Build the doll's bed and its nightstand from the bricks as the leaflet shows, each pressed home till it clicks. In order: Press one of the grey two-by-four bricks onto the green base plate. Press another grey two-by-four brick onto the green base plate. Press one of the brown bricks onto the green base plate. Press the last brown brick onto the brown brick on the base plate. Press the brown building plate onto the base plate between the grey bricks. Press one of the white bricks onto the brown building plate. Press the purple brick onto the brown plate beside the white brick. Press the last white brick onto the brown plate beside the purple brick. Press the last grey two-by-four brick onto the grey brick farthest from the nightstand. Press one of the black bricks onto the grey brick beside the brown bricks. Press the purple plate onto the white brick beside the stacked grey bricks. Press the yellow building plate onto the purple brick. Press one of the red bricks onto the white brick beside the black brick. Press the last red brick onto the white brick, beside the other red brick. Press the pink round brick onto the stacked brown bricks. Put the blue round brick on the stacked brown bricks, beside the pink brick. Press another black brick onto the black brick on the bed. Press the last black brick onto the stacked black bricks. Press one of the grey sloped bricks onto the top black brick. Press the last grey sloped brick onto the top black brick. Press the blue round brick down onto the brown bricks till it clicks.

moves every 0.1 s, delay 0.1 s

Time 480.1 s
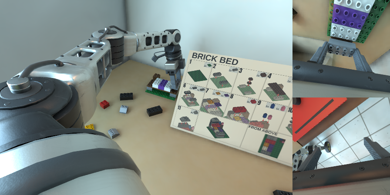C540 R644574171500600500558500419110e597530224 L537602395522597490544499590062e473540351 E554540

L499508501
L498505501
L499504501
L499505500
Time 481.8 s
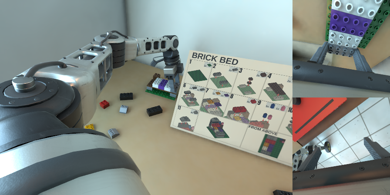C540 R644574171500600500558500419110e597530224 L536607395523597489544499590062e473542351 E554540

L499500500500500500507
L500497500
L498487500500501501500
L491477501501502501500
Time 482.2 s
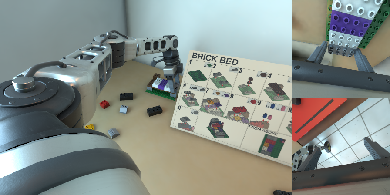C540 R644574171500600500558500419110e597530224 L536606395523597489544499590069e473542351 E554540

L471477501502508502500
L451485498503516505516
L443492488504522506500e452490496
L447497475504525507500e447490490
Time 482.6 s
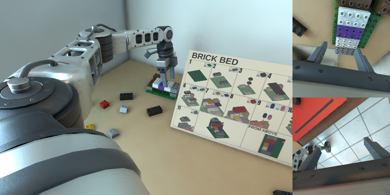C540 R644574171500600500558500419110e597530224 L524598395518598490556499583069e462538351 E554540

L460503460505525507500e452493488
L476509449506525506500
L493514447506524505500
L504517452505520504500
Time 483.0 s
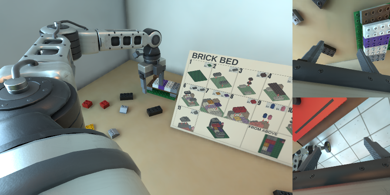C540 R644574171500600500558500419110e597530224 L506599379505600494582499557085e442534346 E554540

L508519465503514503500
L507518479502509502500
L504512490
hold
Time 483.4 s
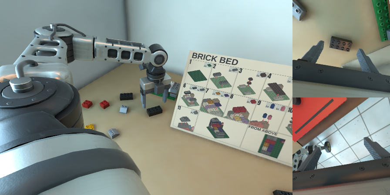C540 R644574171500600500558500419110e597530224 L508606364500600500593500537085e440536346 E554540

hold
hold
hold
L500506501
L500513501
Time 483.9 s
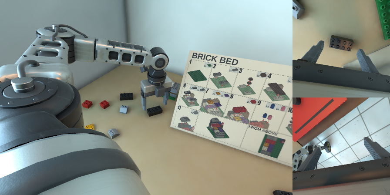C540 R644574171500600500558500419110e597530224 L509608363500600500593500536085e441536346 E554540

L500516500
L500516500
L500512500
L500506500
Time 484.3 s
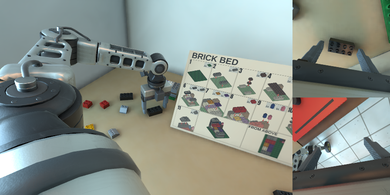C540 R644574171500600500558500419110e597530224 L509614363500600500593500536085e442537346 E554540

L500502500
hold
hold
L500500500500500500460
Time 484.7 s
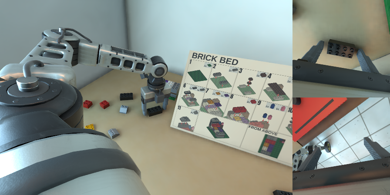C540 R644574171500600500558500419110e597530224 L509615363500600500593500536085e442538346 E554540

L500500500500500500460
L500500500500500500460
L500500500500500500490
L500500500500500500490
L500500500500500500490
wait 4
L500488505500498500500
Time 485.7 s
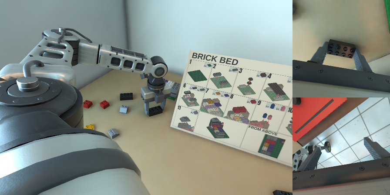C540 R644574171500600500558500419110e597530224 L509615363500600500593500536062e442538346 E554540

L500477512500496500500
L499471525500489500500
L498471538500482500500
L497473547500477500500
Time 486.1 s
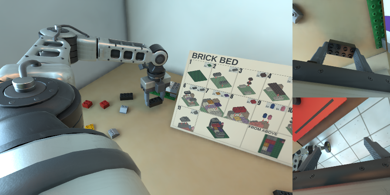C540 R644574171500600500558500419110e597530224 L508604374500600500586500551062e443536347 E554540

L498476552500474500500
L498479554500474500500e524495508
L498483554501475500500
L497492551501478500500
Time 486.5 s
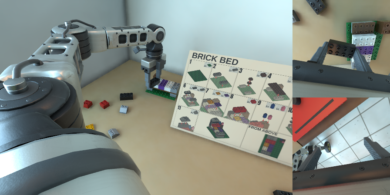C540 R644574171500600500558500419110e597530224 L507595394500600499564501577062e449535349 E554540

L497502544501482501500
L499513529501488501500
L500519513
L499515504502499500500
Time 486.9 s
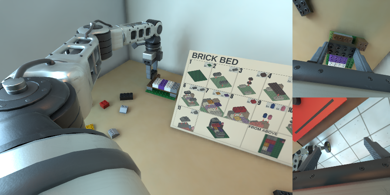C540 R644574171500600500558500419110e597530224 L507597409500600499545501589062e464536351 E554540

L500506501501499500500
hold
hold
L500505499500501500500
